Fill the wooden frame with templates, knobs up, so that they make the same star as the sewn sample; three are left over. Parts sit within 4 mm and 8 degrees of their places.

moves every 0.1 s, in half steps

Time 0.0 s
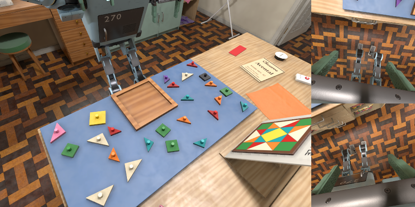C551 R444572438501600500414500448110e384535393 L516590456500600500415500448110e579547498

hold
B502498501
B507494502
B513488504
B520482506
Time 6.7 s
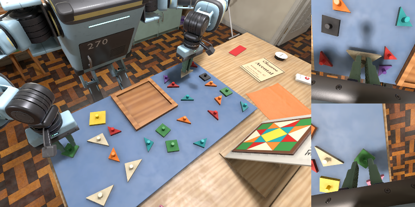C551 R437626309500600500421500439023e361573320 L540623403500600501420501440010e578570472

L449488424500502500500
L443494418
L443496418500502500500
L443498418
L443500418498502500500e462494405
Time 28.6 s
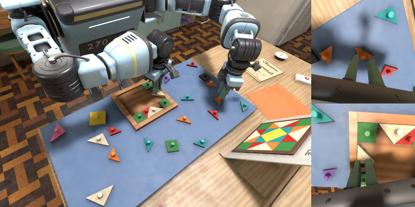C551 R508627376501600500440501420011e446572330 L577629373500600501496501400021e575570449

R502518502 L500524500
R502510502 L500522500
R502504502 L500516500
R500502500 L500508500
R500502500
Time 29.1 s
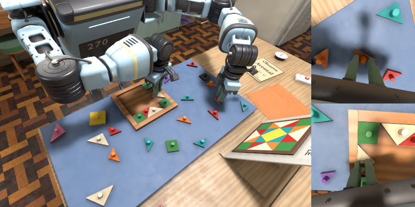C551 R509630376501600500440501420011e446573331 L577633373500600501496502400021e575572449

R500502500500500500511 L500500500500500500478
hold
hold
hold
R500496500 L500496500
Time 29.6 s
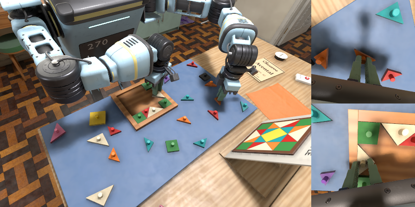C551 R509630376501600500440501420022e446574331 L577633373500600501496501400010e575572449

R500476500 L498478502
R498456496 L494456502
R485464483 L474450503498498500500
R469486465500498500500 L452460504500496500500
R450496444 L424476507502494500500
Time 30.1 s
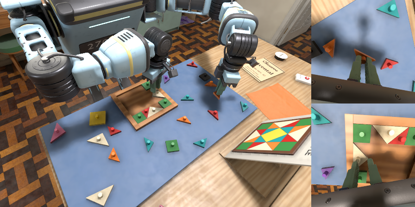C551 R505623373501600500441501419022e442570328 L571624374500600501497501400010e575568450

R435498428500498502500 L402488510500492500500
R427498421500498502500 L392494510500492500500e496490488
R427498421500496500500 L392496510500492500500e493488482
R429498419 L392498512500492502500e491490476
R429500421500498502500 L394500512502492502500
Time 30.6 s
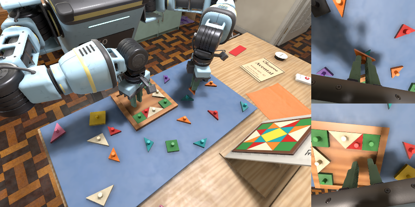C551 R487623352502600500443501418022e418570316 L544622376501600500505500400010e574565446

R429502421500498502500 L394502510502492502500
R429502421e407496487 L392504510500494500500
R429502421500498502500 L392506512500494500500
R431502421 L396506512500492502500
R437504428500498500500 L408506509500492502500
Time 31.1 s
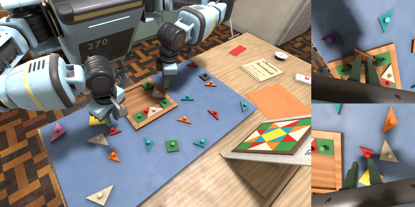C551 R468623330501600500444500417022e392571313 L515623379501600501512501401010e568565434

R448504440500498500500 L424506507500492500500
R460502455 L446506506500494500500
R475502473498498502500 L468506503500496502500
R487502486 L486502503
L496500500
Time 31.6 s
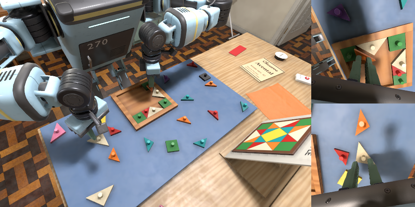C551 R458624319500600500446500416022e382572314 L502624380500600501517501401010e563565426

R500500500500500500500
hold
L500502500
R500506500 L500516500
R500514500 L500530498500502498500e498506496
R500520500 L500532498
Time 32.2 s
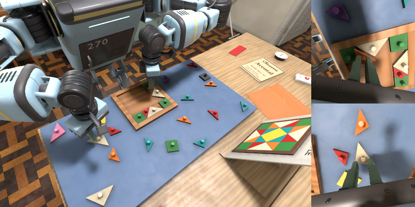C551 R458625319500600500446500416022e381572314 L502627380501600501516501401010e563566425

R500522500500500498500 L500524498500502500500
R500524500 L500518502
R500522500 L502510504
R502514500 L502506504
R500508500
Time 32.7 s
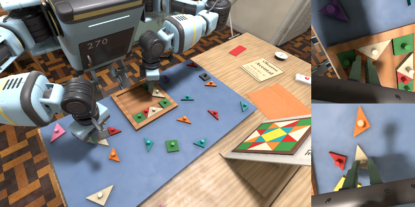C551 R458631319501600500446500416022e381575314 L502632380500600500515500401010e563568425

hold
R500502500
R502500500500500500478 L502502502500500500511
hold
hold
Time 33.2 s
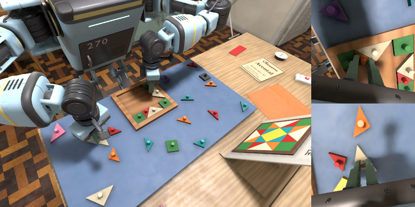C551 R458631319501600500446500416011e381575314 L502632380500600500515500401021e563568426

hold
R500496500 L498496500
R500480502 L498476500
R502462506 L502458498
R506458512500508500500 L515466483
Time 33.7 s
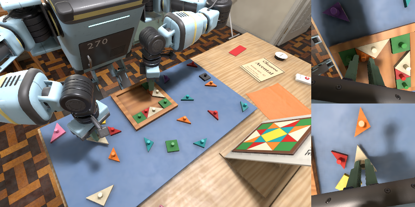C551 R459627320501600500446500416011e381573314 L502627380501600500515500401021e563566426

R515462521500516500500 L531484467500498500500
R523472535500522502500e528482495 L548496448
R530480545500526502500e536484495 L562496434500498500500
R534490553500530500500e544488496 L567496427500498500500
R538494559500530500500 L569498425
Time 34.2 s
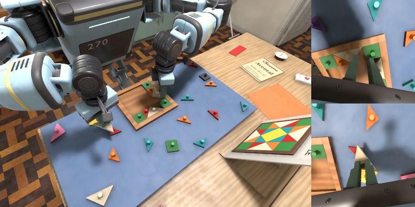C551 R465620330501600499429500429011e390569313 L516625366500600501517501401021e563566426

R538500561502530500500 L569504425500496500500
R538500561502530500500 L567504427
R538502561500530500500 L560504434498498498500e481500477
R538504561500530500500 L552504444498498498500
R536508557500532498500 L538502459
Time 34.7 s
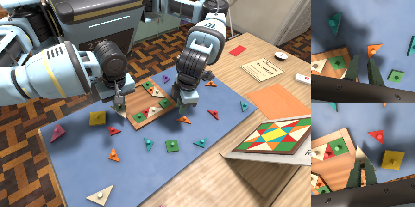C551 R475620346500600500412500452011e406568314 L533626348500600501519501402021e559567420

R532510549500534498500 L525504473
R523508535500530500500 L513502485498498498500
R515504523502522500500
R506502512 L500502500500500500500
hold
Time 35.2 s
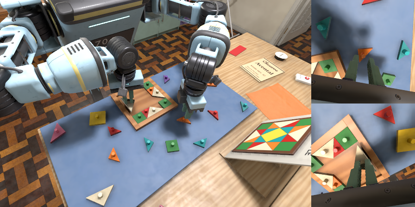C551 R481622355500600501404500473011e415569316 L536626344501600501520501402021e557568418

R500500500500500500500 L498500500
hold
R500502500 L500500500
R500516500 L500506500
R500530500e502508500 L500514500
R502532500 L500520500
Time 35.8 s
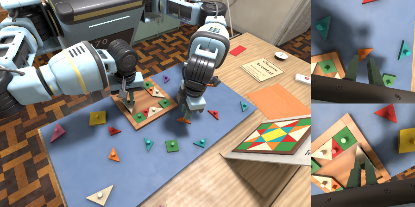C551 R481626355500600501404500473011e415571316 L536628344501600501520501402021e557569418

R500524500 L500522500
R498514500 L500522500
R496510498 L500524500
R498506498 L500516498
R500504500 L500508500
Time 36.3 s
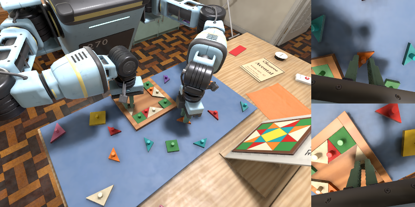C551 R481630355500600501404501473011e414572315 L536633344501600501520501402021e557572418

R500502500 L500502500
hold
R500500500500500500511 L500500500500500500478
hold
hold
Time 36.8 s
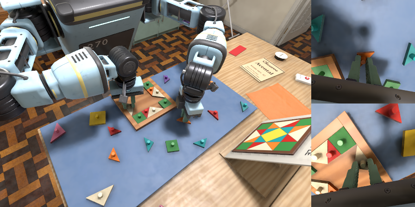C551 R481630355500600500404500473022e414573316 L536633344501600501520501402011e557572418

hold
R500496500 L500498500
R500476500 L498482500
R498458496 L496466502
R491466480 L490460506500498498500
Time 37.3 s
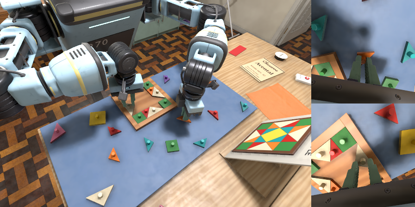C551 R481625355500600500404500473022e414570315 L536630345501600501520501402010e557570418

R480484459 L482464511
R467496431500498500500 L475470515502496500500
R461500415 L467476517502494502500
R461502417500498500500 L457484522500494500500
R467504429498498500500 L449492528500494500500e502484506
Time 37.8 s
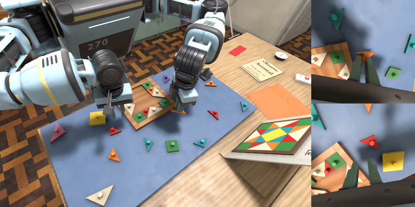C551 R472623337501600501404501472022e399570313 L528622349501600501524501403010e558566419

R476504447498498500500 L439498536500494500500
R485504467500498500500 L433504539500492502500
R491504484 L439510534500492502500
L451508528500492500500
R500500500 L465508519500494500500
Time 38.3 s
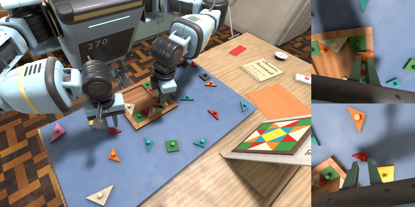C551 R469624329501600500405501470022e393571313 L512623357501600500531500405010e558565419

L476508511500496500500
L488506506
hold
L500500500500498502500
hold
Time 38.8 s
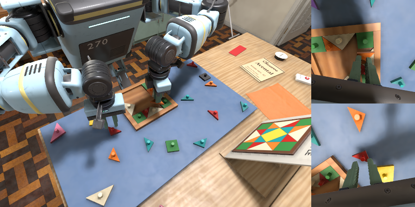C551 R469624329501600500405501470022e393571313 L509624359501600500533500406010e557565418

L500502500
R502506500 L500516500500496500500
R502512500 L498528502502494500500
R500520500 L498530502502496500500
R500522500 L500524500500498500500
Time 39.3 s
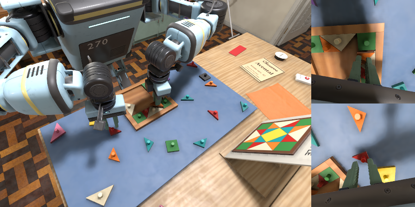C551 R469626329501600500405501470022e393572313 L509629359500600501536501407010e557568418

R500524500 L504516498
R500522500 L506510496
R500516500 L506506496
R500508500 L502504498
hold
